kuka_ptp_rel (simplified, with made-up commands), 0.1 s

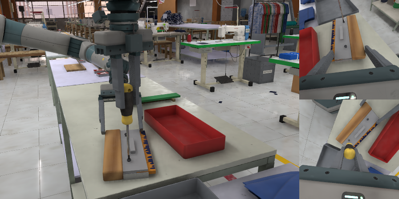R joints 117 63 -113 113 -78 87 116, 528 -385 190, 0 0 -100, 93 36 0, 31. L joints 73 14 -91 89 -77 42 -41, 551 -202 36, -15 -75 -64, -98 20 -1, 111. Torso joints 706. Base. Camera 384 -969 389, 31 90 -31, 94 -33 -2

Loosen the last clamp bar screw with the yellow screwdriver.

R: PTP_REL {A1 -0.72, A2 -0.05, A3 0.90, A4 -0.02, A5 -0.19, A6 0.32, A7 -12.14}
R: GRIP(0.0)
L: GRIP(106.7)
